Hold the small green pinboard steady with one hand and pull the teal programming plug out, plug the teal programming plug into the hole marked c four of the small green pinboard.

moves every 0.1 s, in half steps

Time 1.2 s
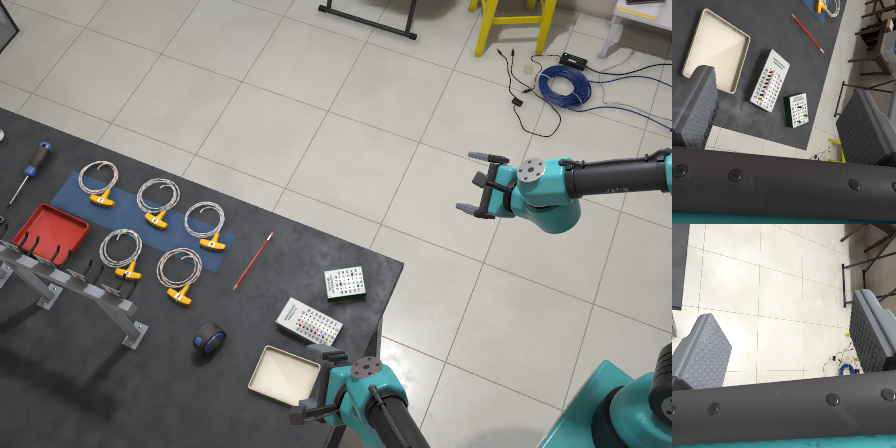C563 R550797427435550557521440577094 L473808332437557553516443580094

hold
R493506496497496500500 L501504508499504502500
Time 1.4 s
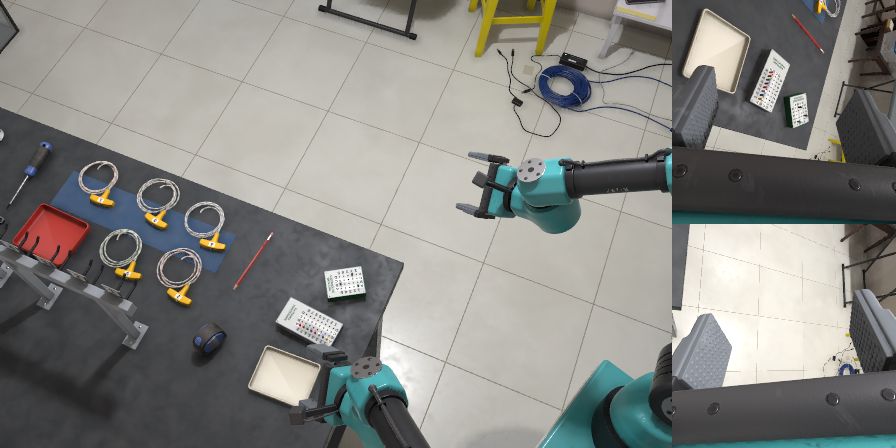C563 R550797426435550557521440577094 L473808332437557553516443580094

R479514491494492501492 L503508521496510505492
R463524488492486501500 L506516536491516508500
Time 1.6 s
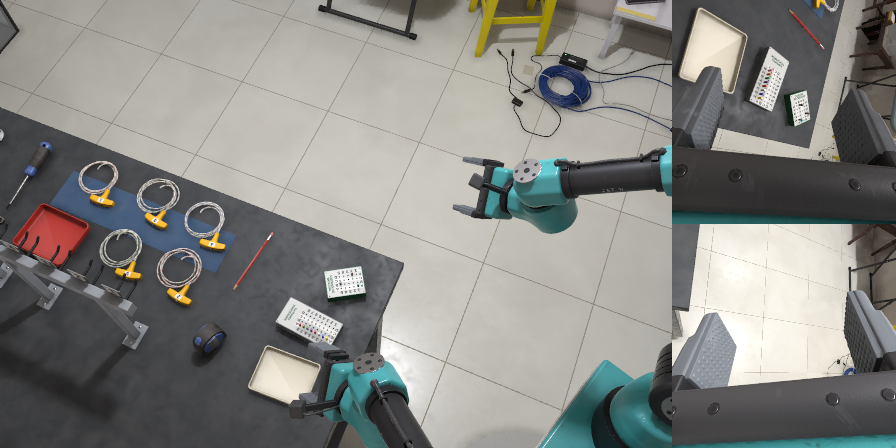C563 R547799425433552553518442579086 L473809335438556555521445581086

R448532481487480500495 L509524549488522511495
R440540479486476499500 L510528557489526514500
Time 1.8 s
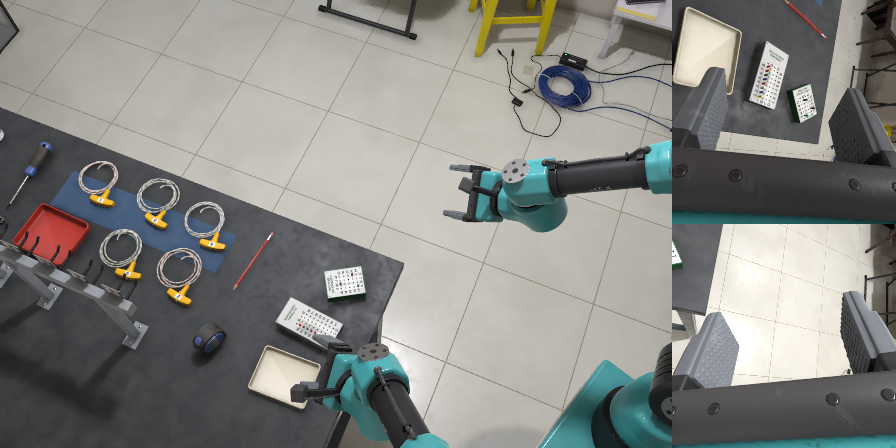C563 R542802424430554547513445582081 L474812339440556557528449581081

R439542476486476499495 L513528560487528515495
R439544476483476499500 L513530560487528515500
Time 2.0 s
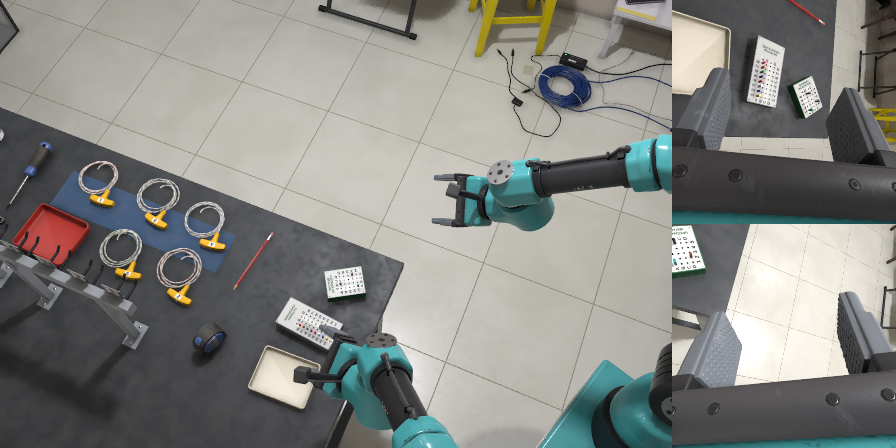C563 R536807421426556538505449586076 L475815346443556560539454580076

R439546476483476499495 L514530561489528514495
R441546477483478499500 L513530560489528514500
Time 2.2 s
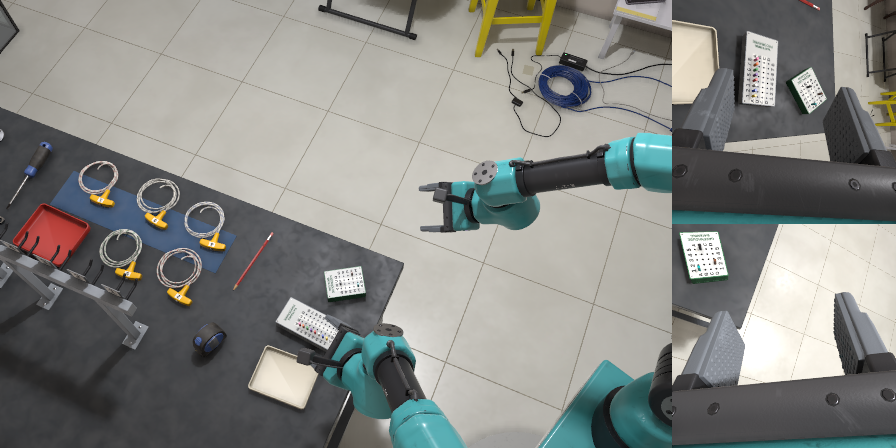C563 R527813418423559525495456590071 L477819354447556564553462576071

R441548477483478499495 L513532560490528515495
R443548478481476498500 L514534561490528515500
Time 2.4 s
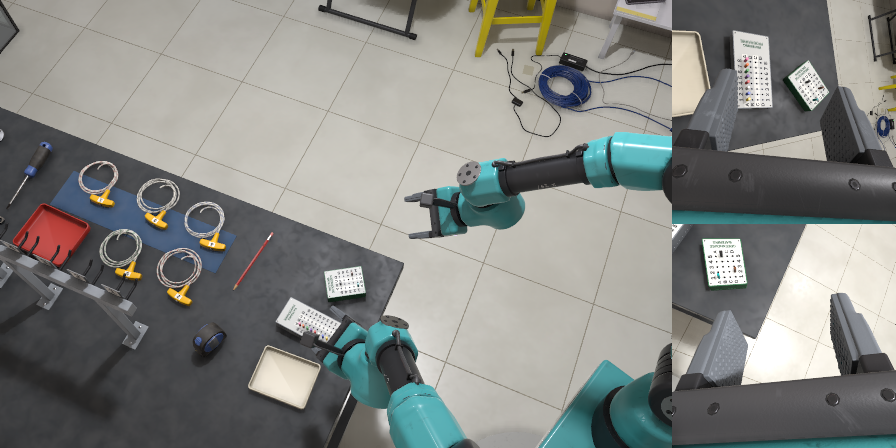C563 R521819416422561514487463592066 L479822361451555567563468571066

R445550478483478496495 L514536561490528515495
R447552477483478496500 L513538560491528514500
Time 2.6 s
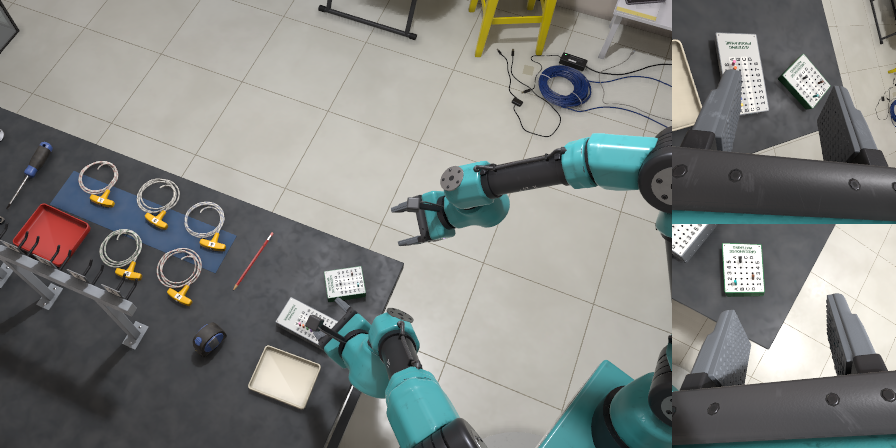C563 R517823414423563506481468593061 L480826366454555570569473567061

R448552478481478498495 L511540559491528514495
R451554480483478496500 L511544559491528514500
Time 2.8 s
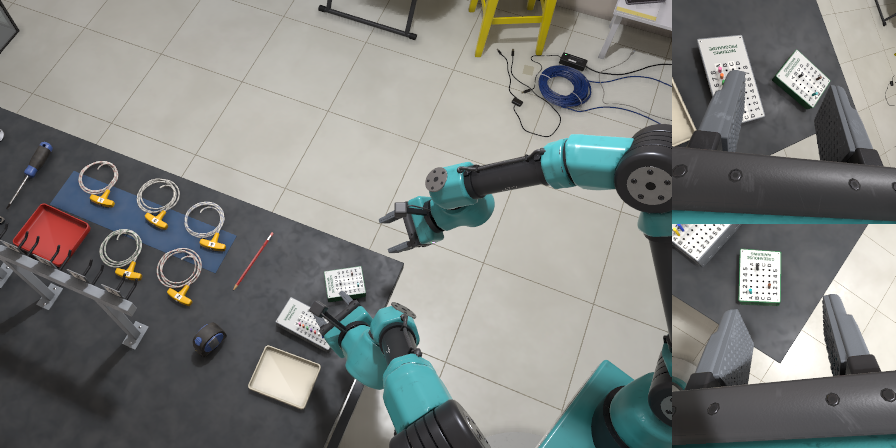C563 R509830411424564492471476592056 L482831374460556573579481558056

R454556480481480495495 L511546559493530515495
R458556478481480495500 L509548555493530515500
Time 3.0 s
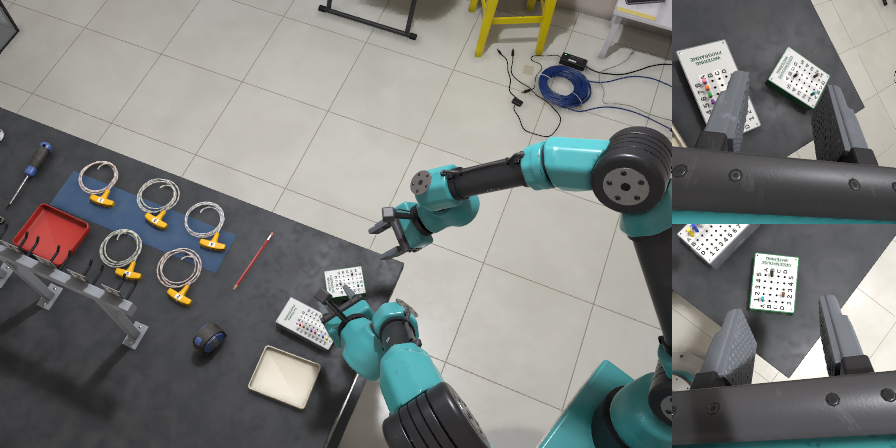C563 R506835409425565485465481592051 L483835379464556575585486551051

R463558479481480495500 L508554553493528515500
R468554482482480493500 L505554548493526512500
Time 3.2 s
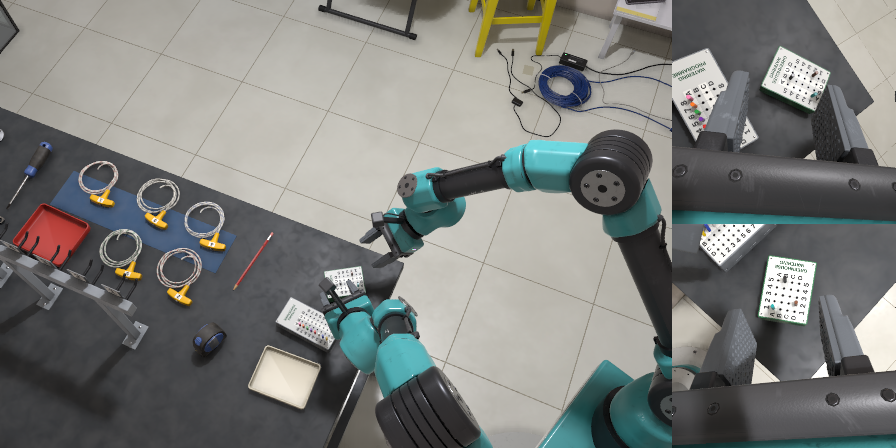C563 R501841407429565474457489590051 L483841385469556577590492542051

R474548484484484494500 L501552540494524511500
R481538485488488495500 L498544527496520507500
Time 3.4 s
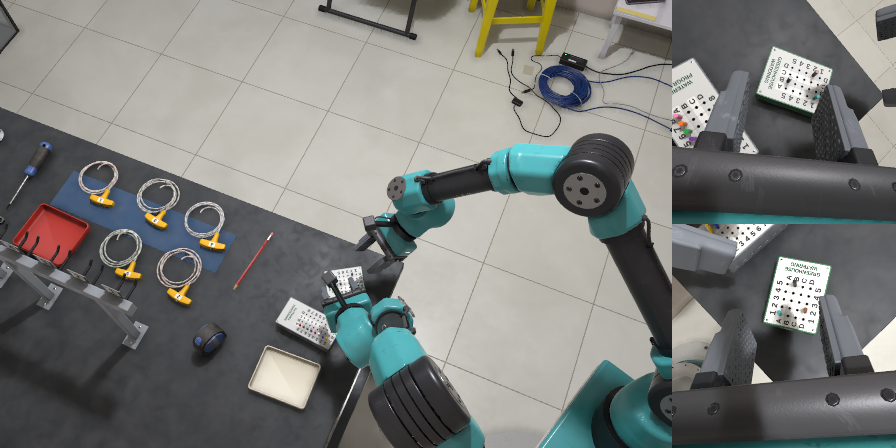C563 R498846405432565466451495587051 L484847389474557578594497534051

R488528490493490496500 L498534519498514506500
R494516495496494499500 L498518512499508504500
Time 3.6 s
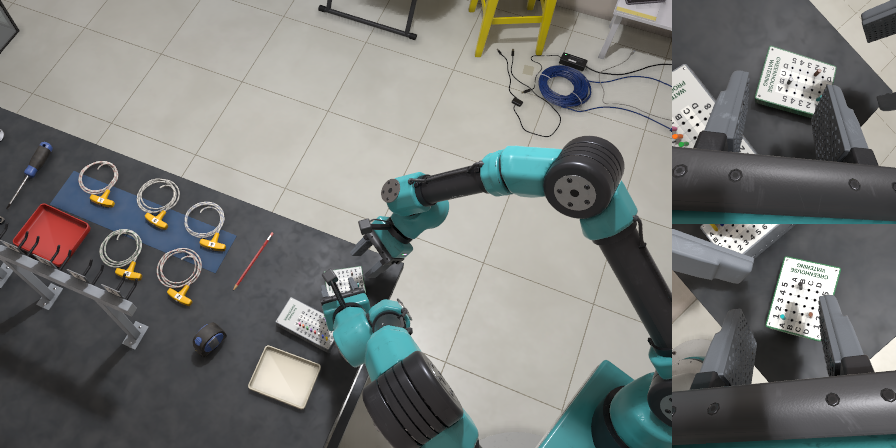C563 R497850404435565460447499585051 L483851392478558579596500528051

R498508499
hold
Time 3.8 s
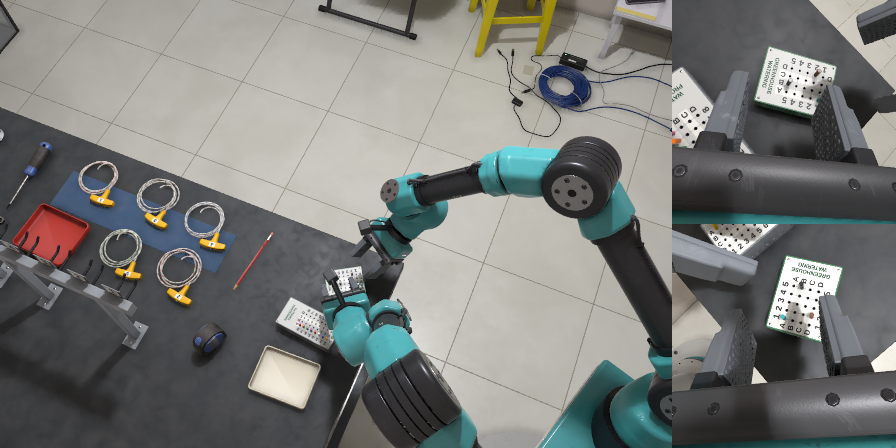C563 R497850403435564460447499585051 L483851392478557579596500527051

hold
R500500500500500500463 L498502499500500500460
R500504503 L497506497500500500460
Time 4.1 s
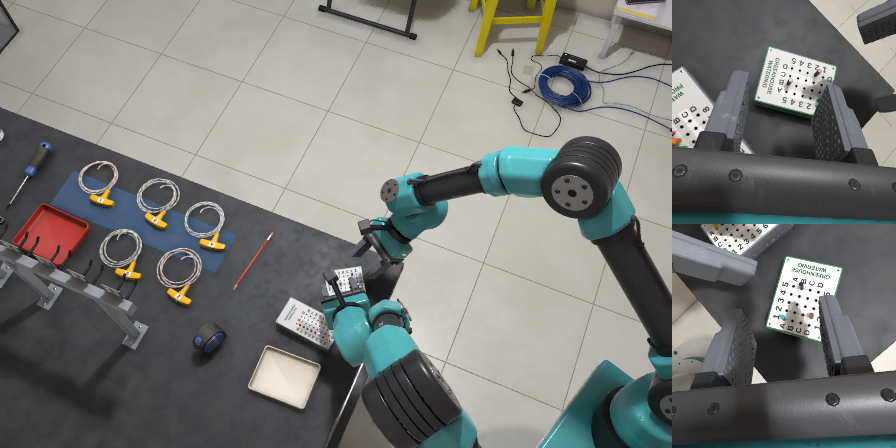C563 R497850404435564460447499585051 L483851392478557579596500527051

R498510506 L494514495500500500460
R495516503 L494522501500500500460
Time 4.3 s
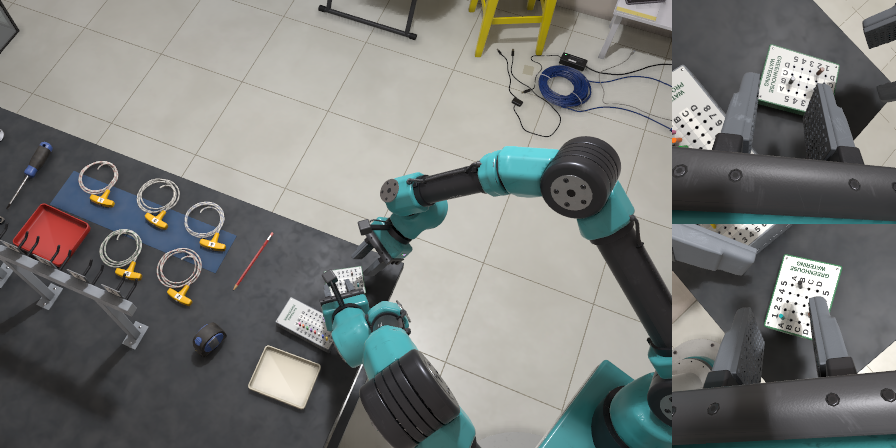C563 R497851404435564460447500585033 L483853392478557579596500527032

R489522494 L494530511
R486526483500498500500 L496534520
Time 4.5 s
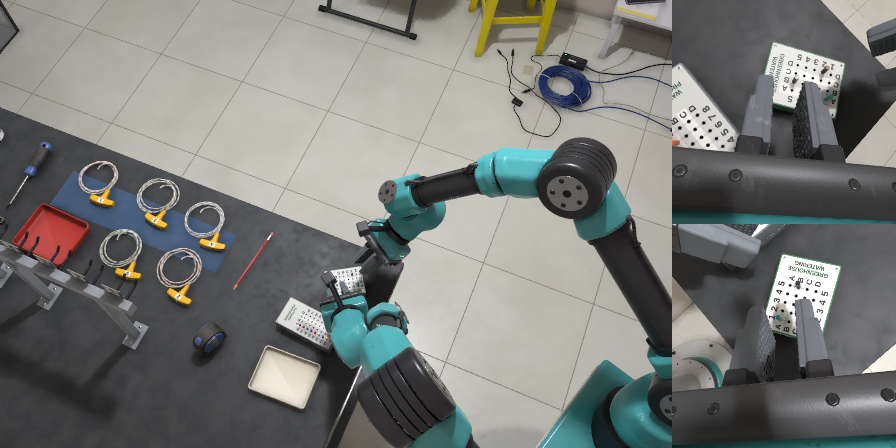C563 R496854404435564460447499585015 L482856393478557579596500527014

R482530475 L500536526500498500500
R485528474 L504534527
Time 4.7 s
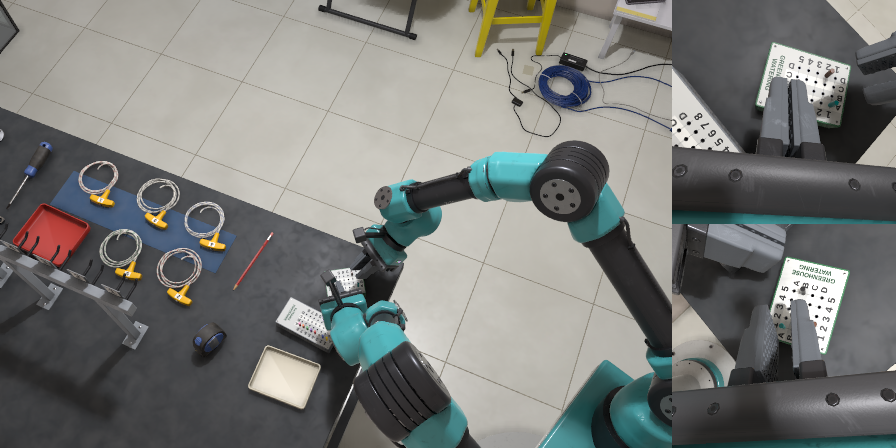C563 R494856402435564459447500584014 L482859395478558579596500527001

R488528477 L505530522
R493524486 L503522515
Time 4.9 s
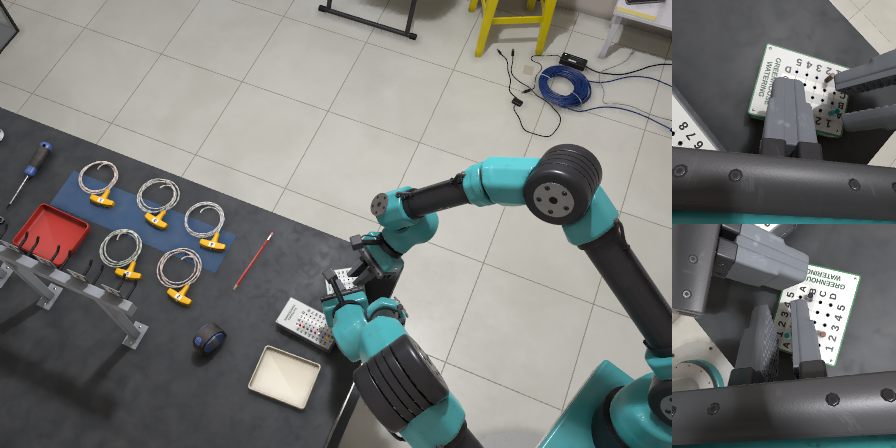C563 R492860399435564459447499584014 L483863398478557579596500527000

R498522496 L502516510
R500518500 L502512504
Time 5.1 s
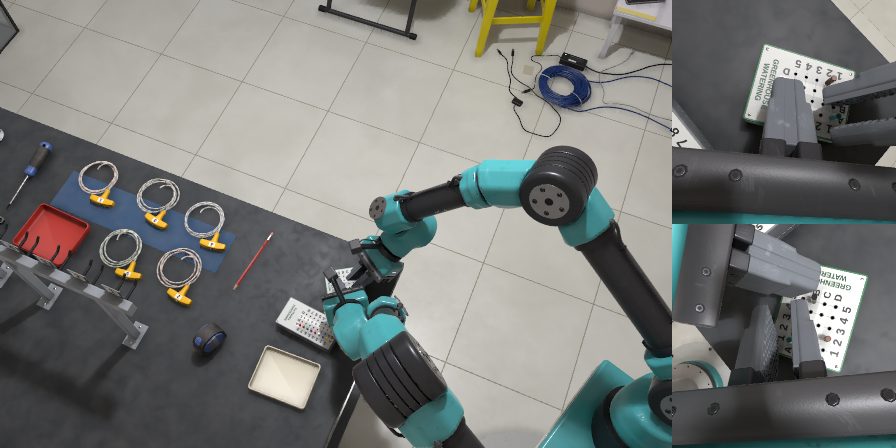C563 R492862398435564459447500584014 L483865399477557579596500528000

R500514500 L500510500
R500510500 L500512500
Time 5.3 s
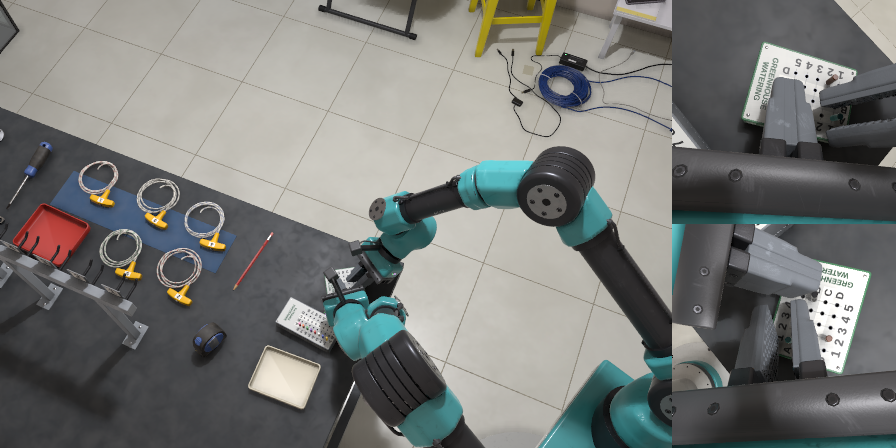C563 R492864398435564459446499584014 L483866399477557579596500528000

R500508500 L500514500
L501516498
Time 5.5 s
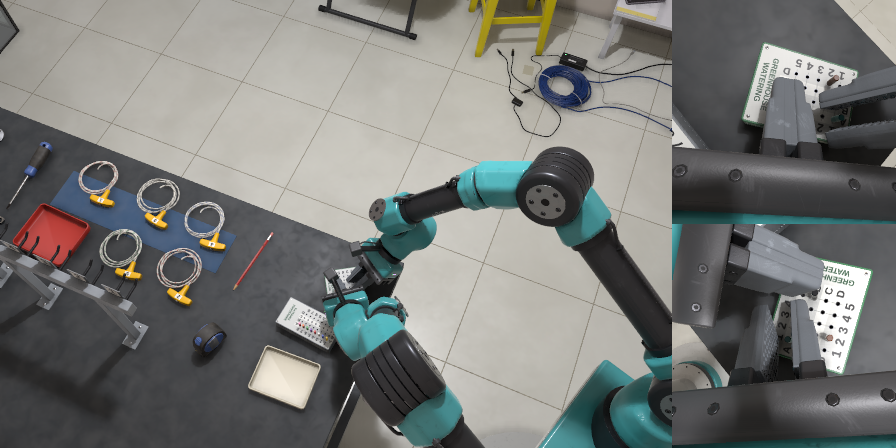C563 R492865398435564459446499584014 L483866399477557579596500528000

hold
hold
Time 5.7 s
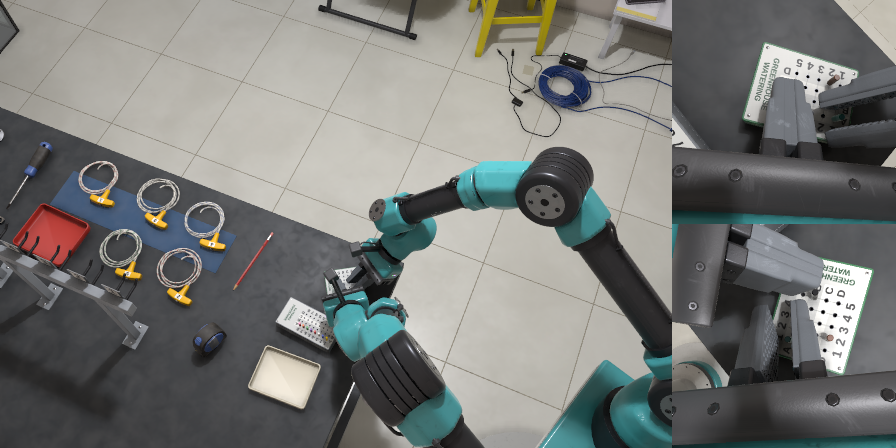C563 R492865398435564459447499584014 L483866399477556579596500528000

hold
R500500500498500499486
hold
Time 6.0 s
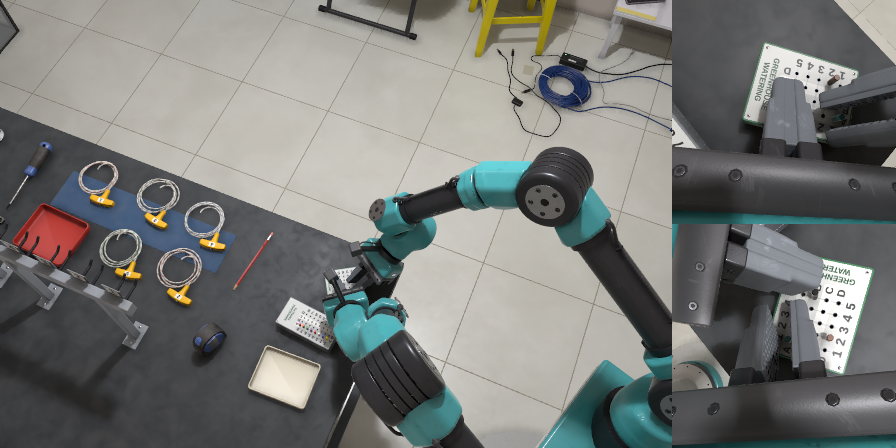C563 R492865398435564459447500584009 L483866399477556579596500528000

R499500502500500500500
hold
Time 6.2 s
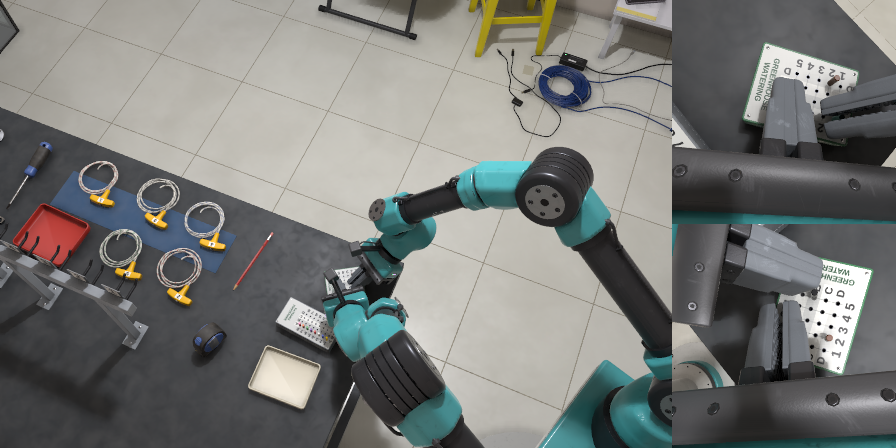C563 R492865398435564459446500584003 L483866399477556579596500528000

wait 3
R500500500
hold
hold
R500498500
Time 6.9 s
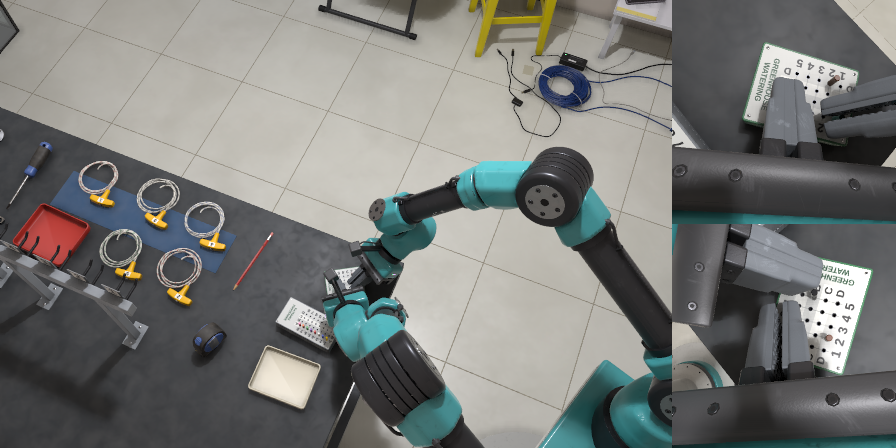C563 R492865398435564459447500585003 L483866399477556579596500528000

R500492500
R500486500
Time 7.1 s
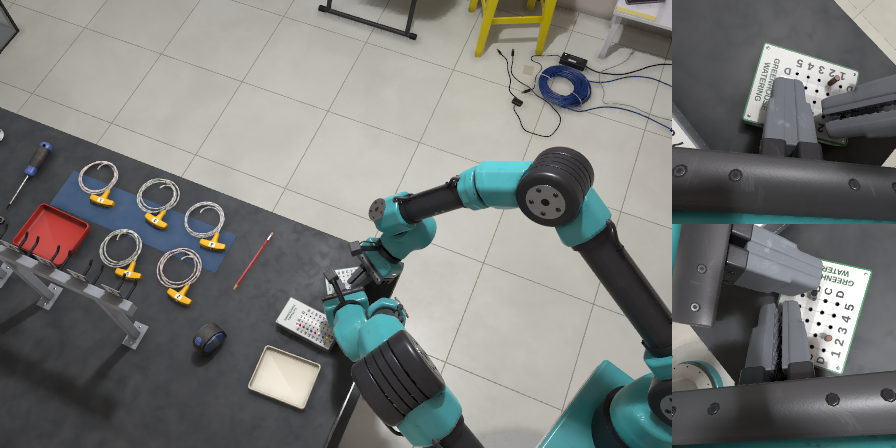C563 R492864398435564459447500585003 L483866399477556579596500528000

R500480500
R500476500
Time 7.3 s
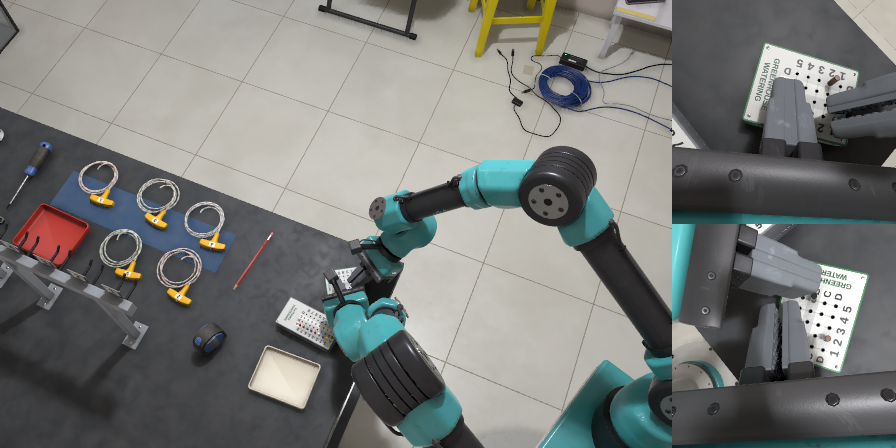C563 R492862398435564459447500585003 L483866399477556579596500528000

R500476500 L501514498
R496482502 L501506498
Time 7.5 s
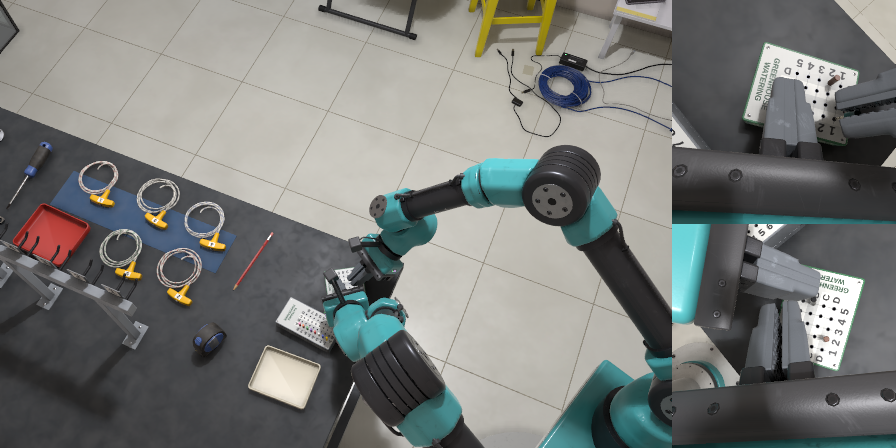C563 R492859398435564459447500585003 L483866399477557579596500528000

R491490505 L500498500
R482494509 L490494500
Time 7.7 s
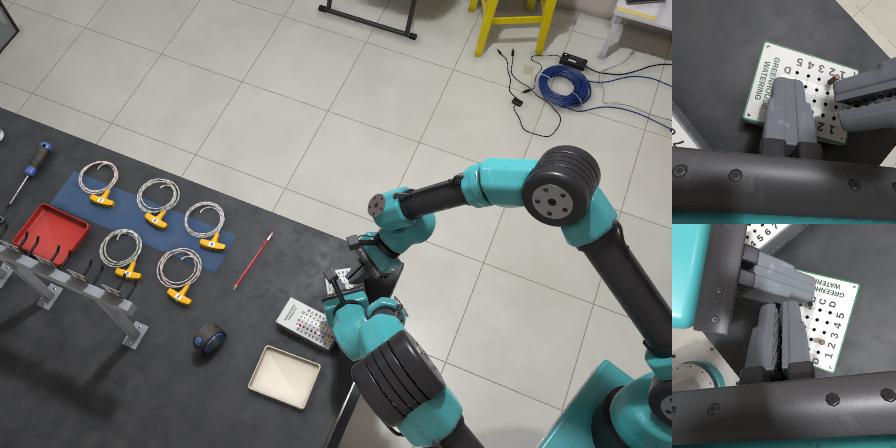C563 R491858399435564459446500584003 L483866399477557579596500528000

R475498511 L478494498
R473502511 L473498496
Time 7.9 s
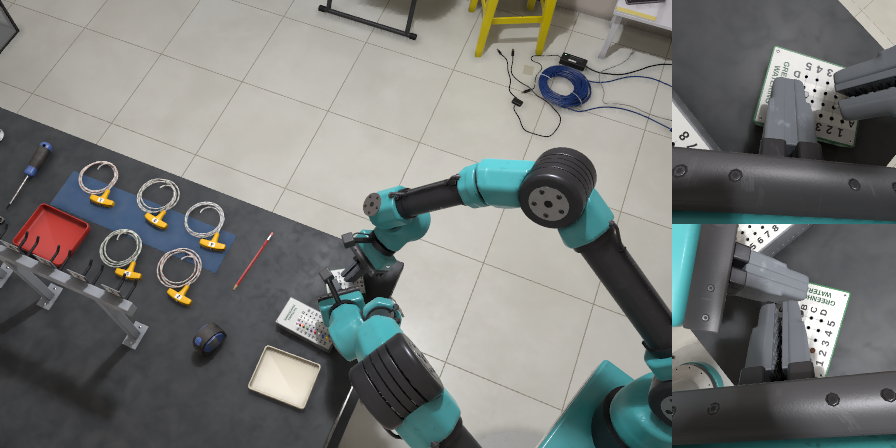C563 R488858400435564459446500584003 L480866399478558579596500528000

R474506512 L477500497
R480506509 L487504497
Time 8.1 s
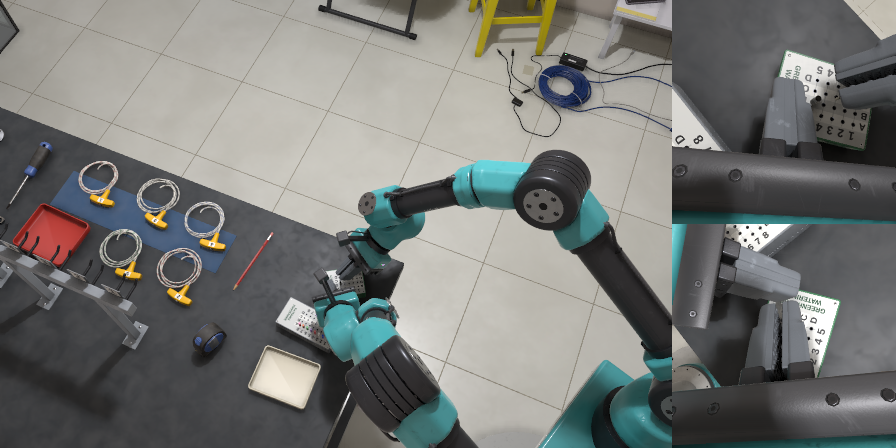C563 R485859401435564459446500584003 L478866398477557579596500528000

R486506507 L496508499
R493504502 L500508500
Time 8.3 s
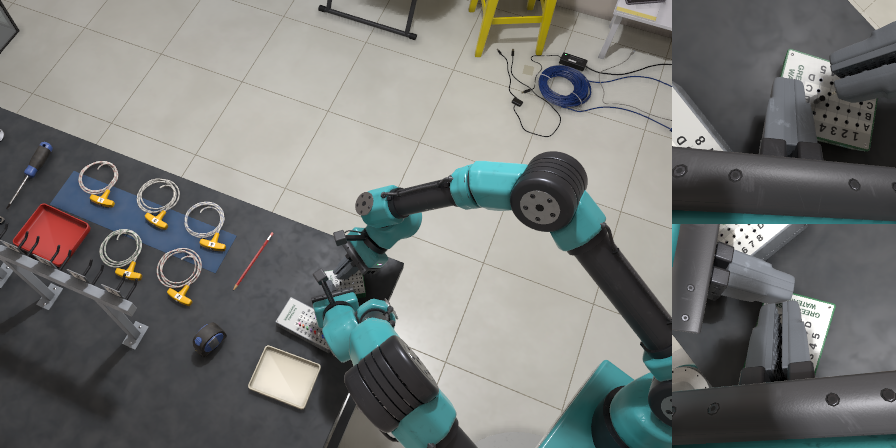C563 R484859402435564459446500584003 L477866398477557579596500527000

L500506500
R500502500
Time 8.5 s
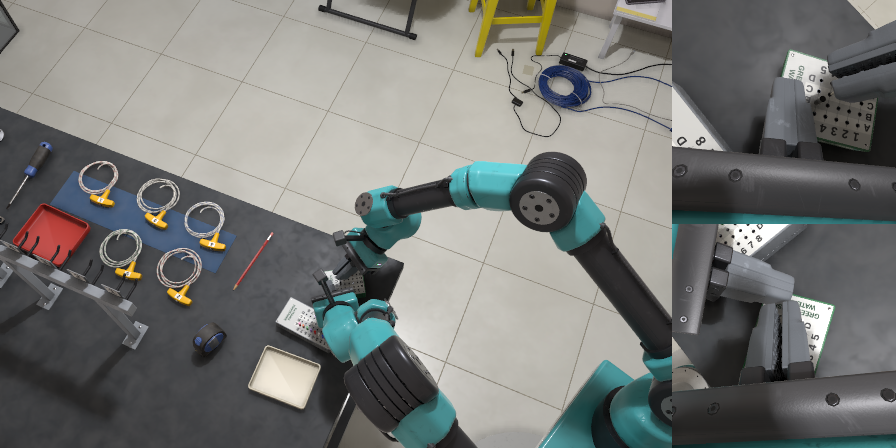C563 R484859402435564459446500584003 L477866399477557579596500528000

hold
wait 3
R499502502
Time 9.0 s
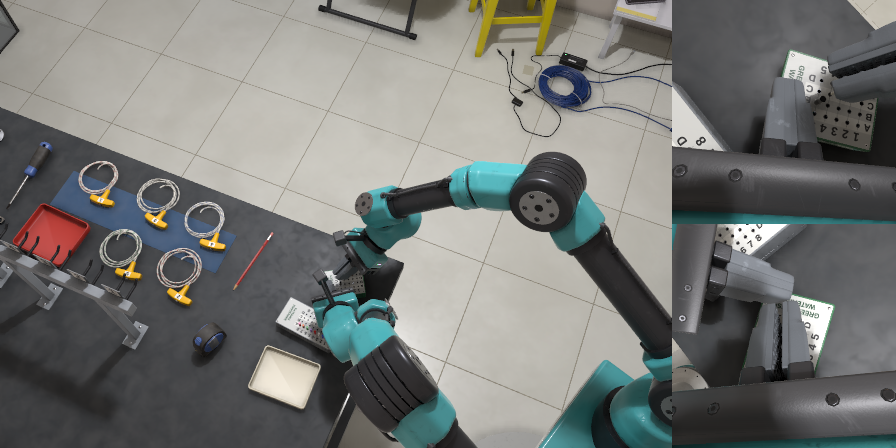C563 R484859402435564459447500584003 L477866398477557579596500528000

R499504502
R500506500
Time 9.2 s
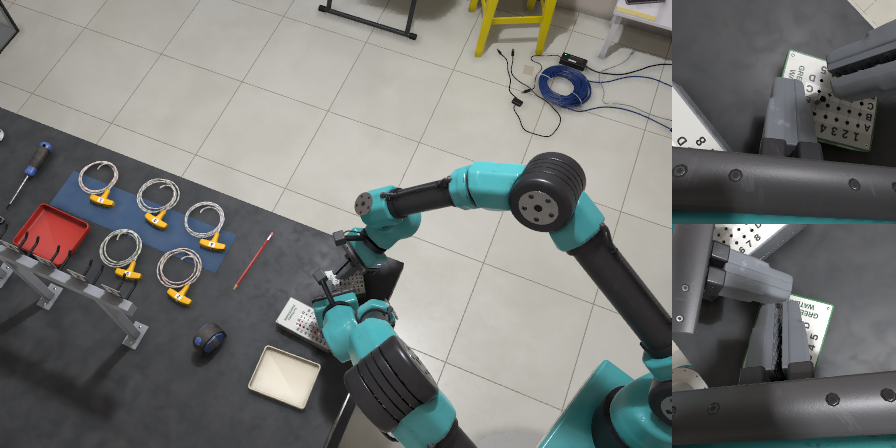C563 R484860402435564459446500584003 L477866399477557579596500528000

R500506500
R502508501
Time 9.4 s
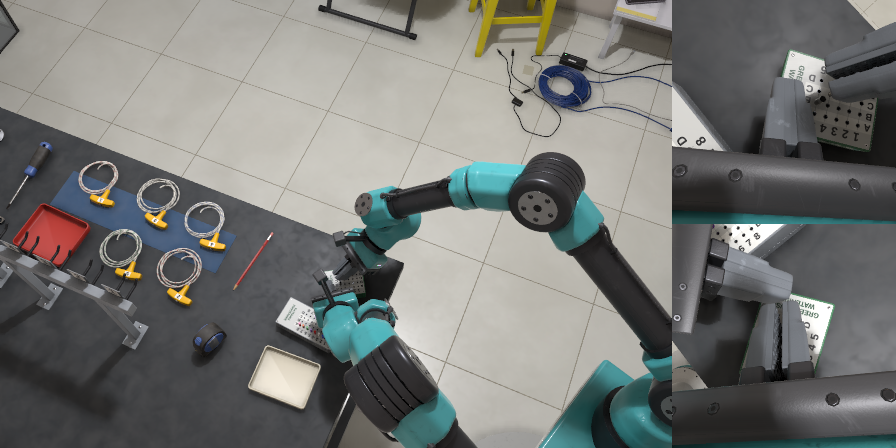C563 R484860402435564459447500585003 L477866398477557579596500528000

hold
hold
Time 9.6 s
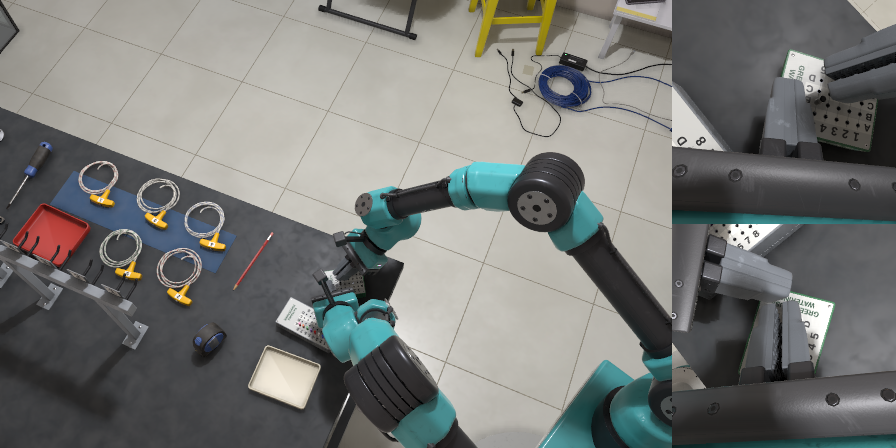C563 R484861402435564459447500584003 L477866398477557579596500528000

R500500500
hold
R500502500
R500506500
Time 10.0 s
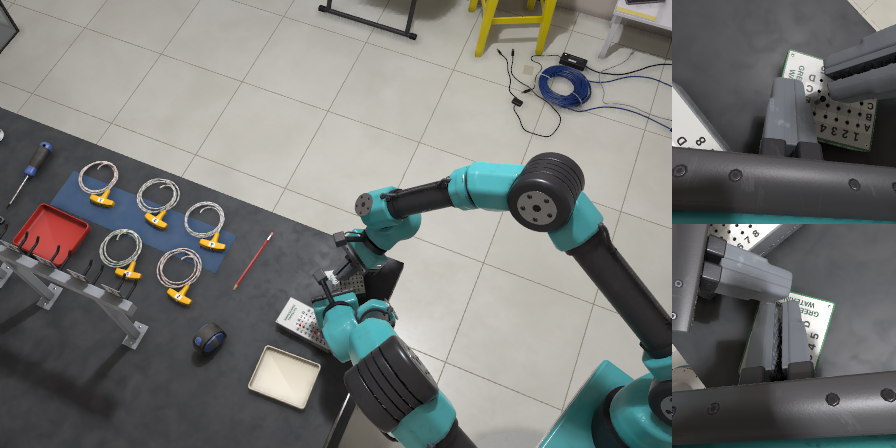C563 R484861402435564459447500584003 L477866399477557579596500528000

R500512500
R500518500
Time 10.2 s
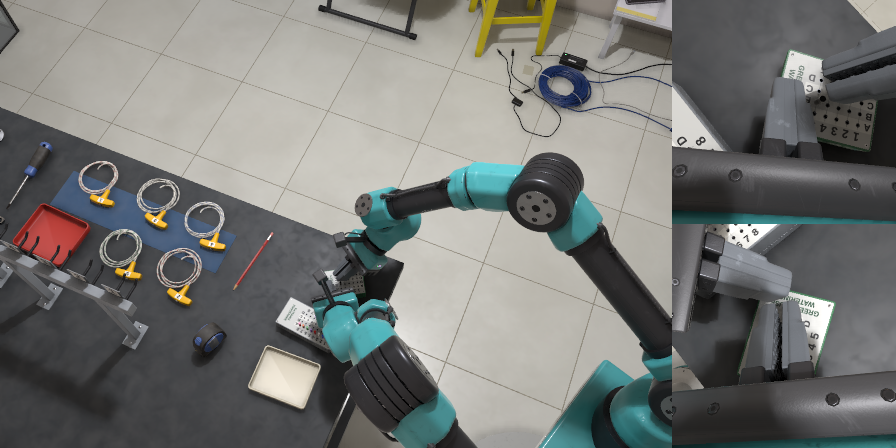C563 R484862402435564459446500584003 L477866398477557579596500528000

R500520500
R500516500
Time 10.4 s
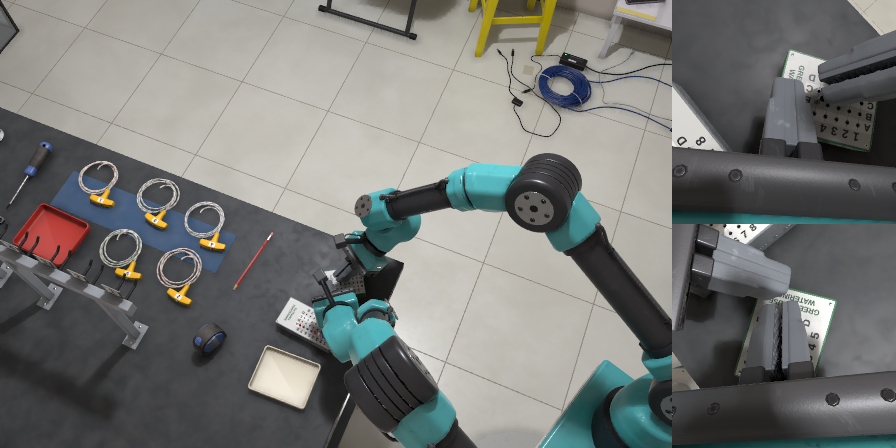C563 R484864402435564459446500584003 L477866398477557579596500528000

R500516500
hold
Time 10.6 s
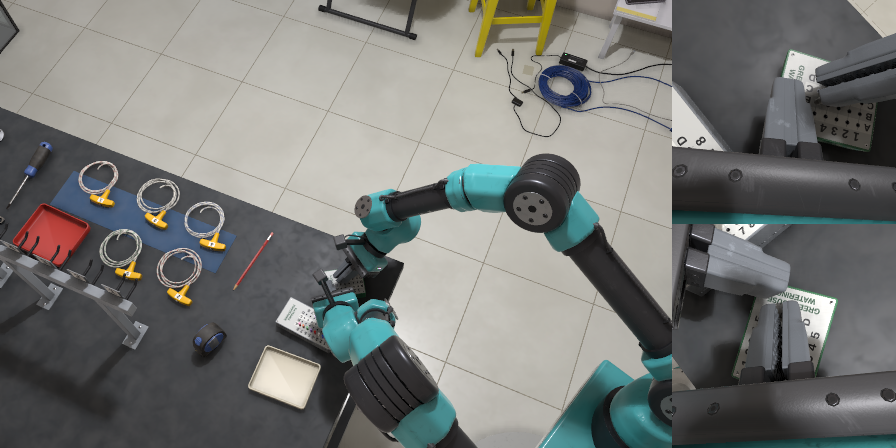C563 R484865402435564459446500584003 L477866398477557579596500528000

hold
R500504500
R500502500
R500500500
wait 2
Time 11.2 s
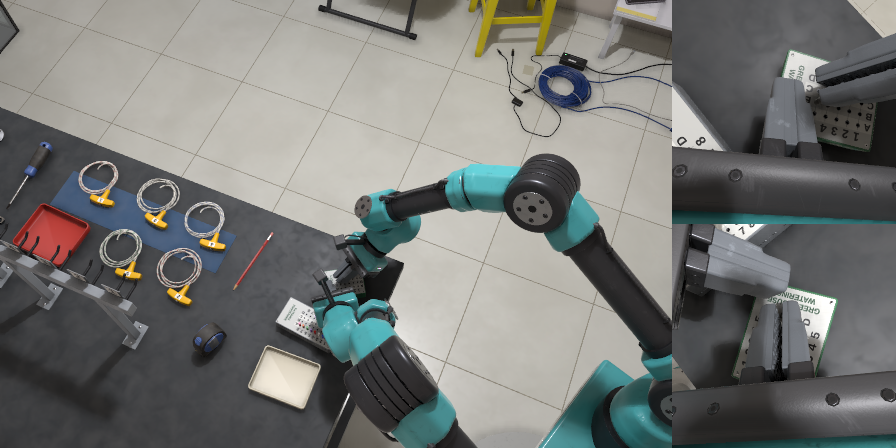C563 R484865402435564459447500584003 L477866399477557579596500528000

R500500500500500500510
hold
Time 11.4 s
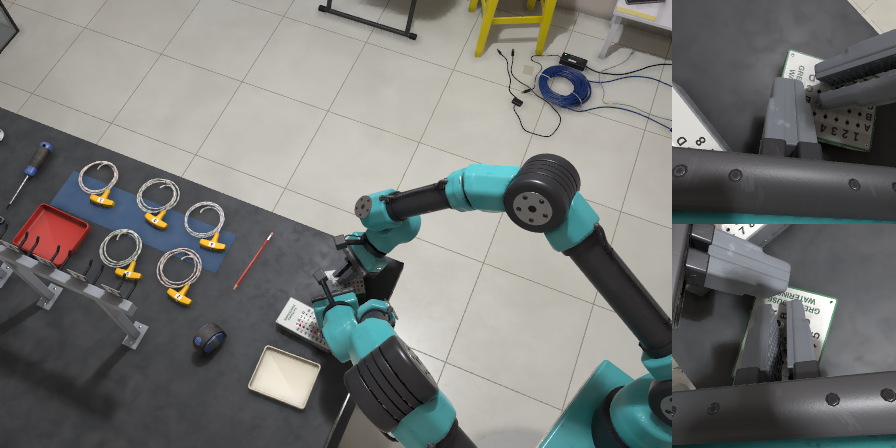C563 R484865402435564459447500584013 L477866399477557579596500528000

hold
hold
R500494500 L501502498
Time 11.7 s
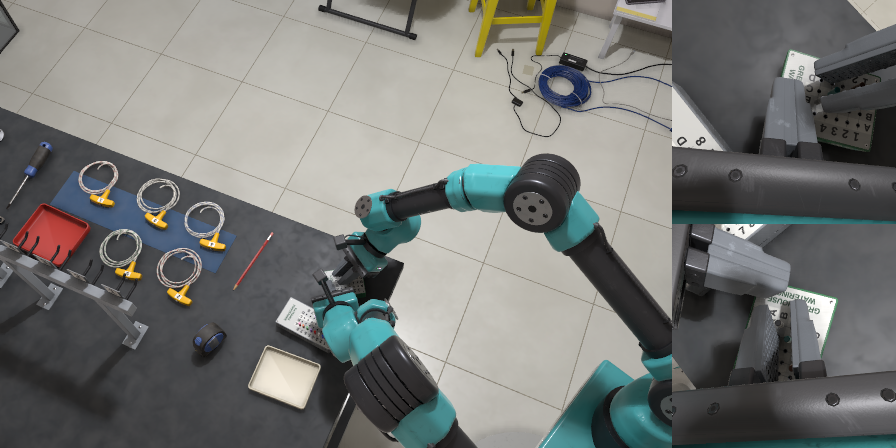C563 R484865402435564459447500584013 L477866399477557579596500528000

R500488500 L501492498
R500478500 L500476500
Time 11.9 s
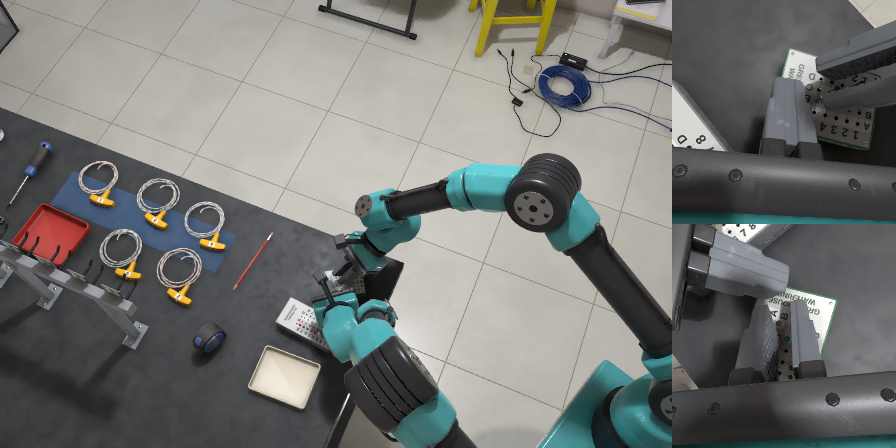C563 R484864402435564459447500585013 L477866398477557579596500528000

R503466503 L500464497
R511454509500500500516 L501454486500500500530
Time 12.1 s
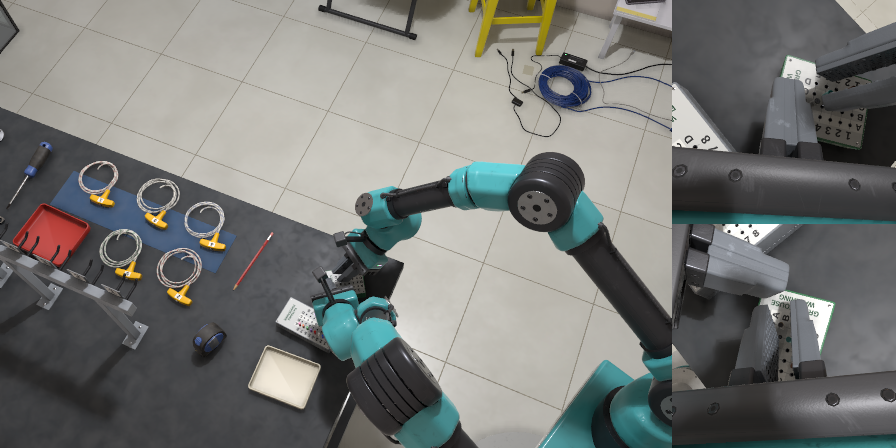C563 R484861402435564459447500584013 L477863398477557579596500528000

R522442521 L504442470
R534436531500500500536 L507434454500500500540
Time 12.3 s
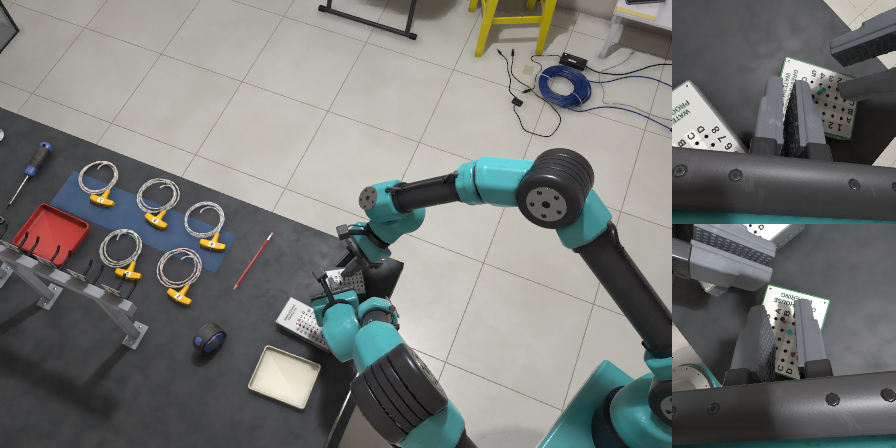C563 R485856403435564459446500584018 L478858396477557579596500528006

R543438538 L509436445500500500539
R543444538500500500538 L507444444500500500540
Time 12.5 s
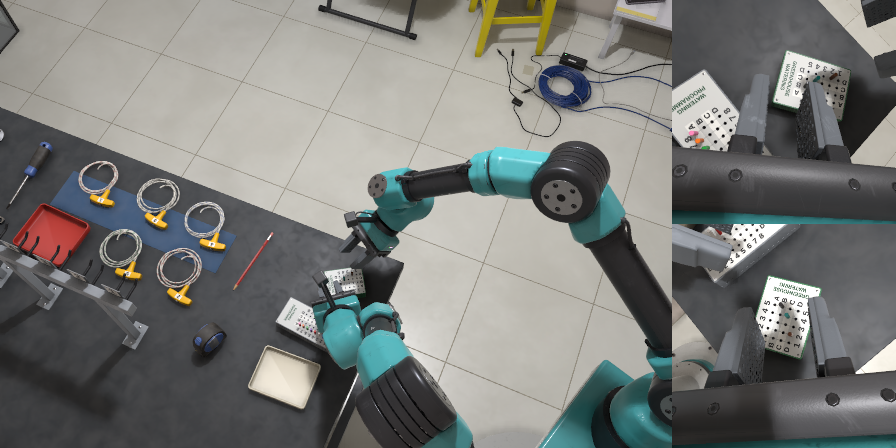C563 R491847408435564459447500585041 L479848389477557579596500528029

R537456533 L506456448500500500540
R530466527500500500530 L505468460500500500540
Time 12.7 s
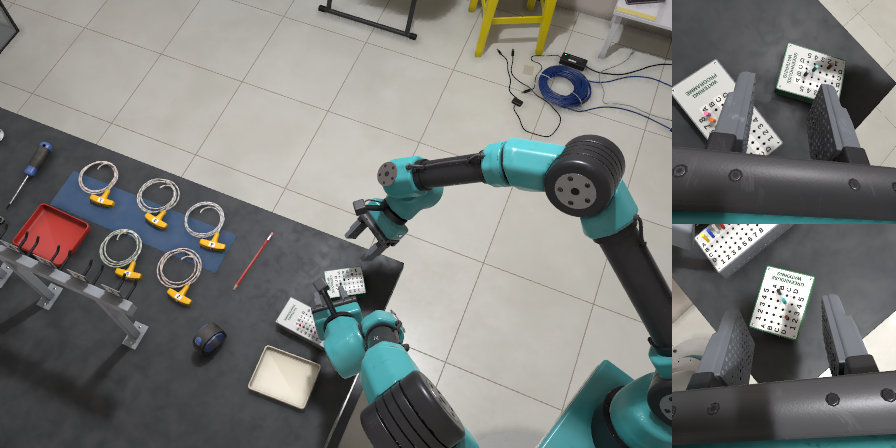C563 R495842412435564459447500585059 L479843383477557579596500528047

R520480517 L505480475500500500533
R509490508 L502490488
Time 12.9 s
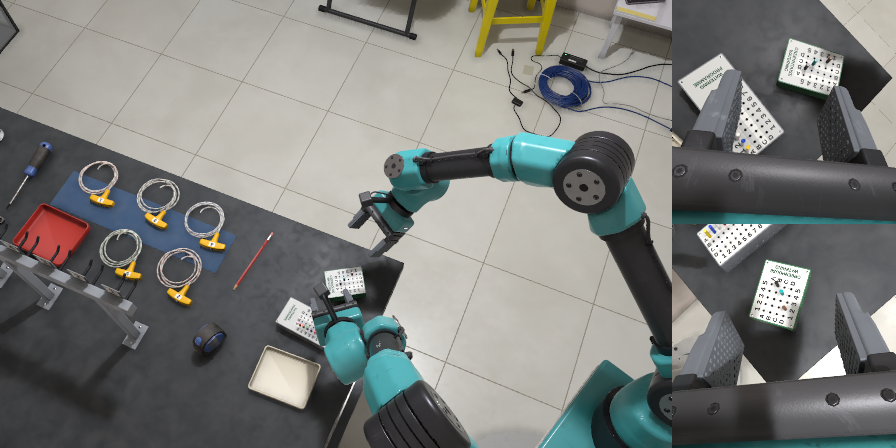C563 R498839414435564459447500585077 L480841380477557579596500528065

L499496494
hold
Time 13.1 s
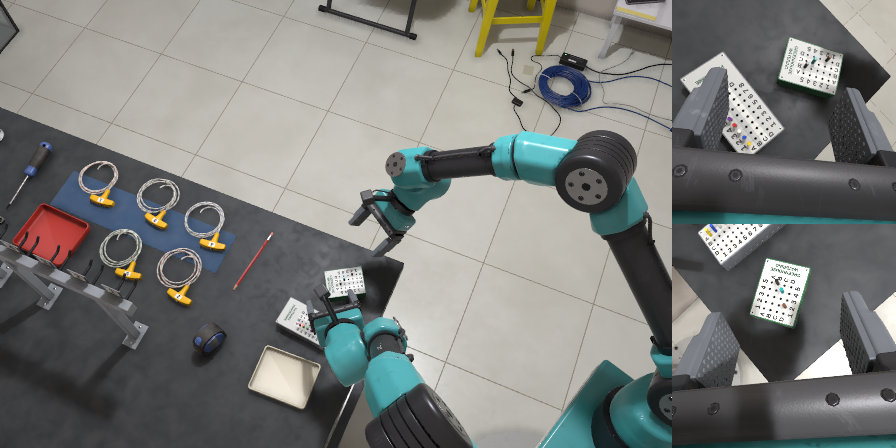C563 R498839414435564459447500585080 L480840380477557579596500528078

R500500500
hold
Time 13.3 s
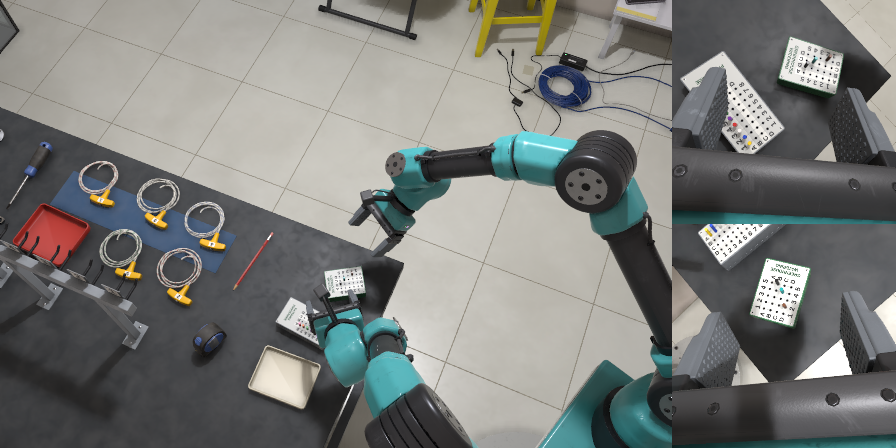C563 R498839414435564459447500585080 L480841379477557579596500528080

hold
hold
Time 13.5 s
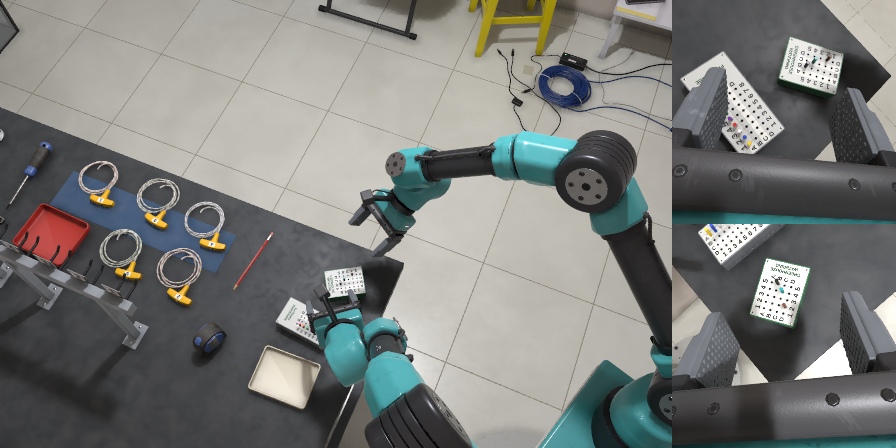C563 R498839414435564459447500585080 L480841379477557579596500528080

hold
hold
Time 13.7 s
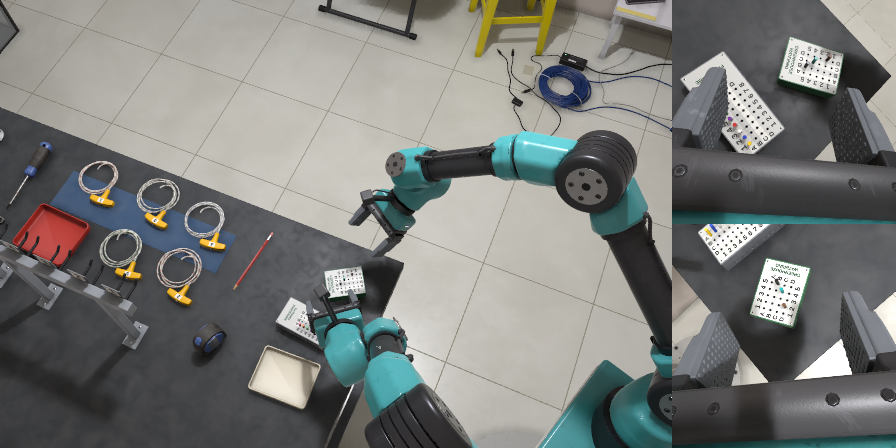C563 R498839414435564459447500585080 L480841379477557579596500528080

hold
